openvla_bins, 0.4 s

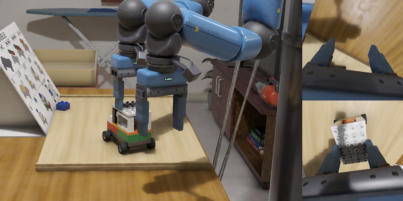R -51 6 1271, -3 96 27, -88 11 -47, 56. L 20 54 1053, -2 96 27, -88 11 -46, 74. Base. Camera 482, 2 -96 -27

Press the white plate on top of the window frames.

128 137 132 129 128 128 123 128 128 128 128 128 128 202 128 128 128
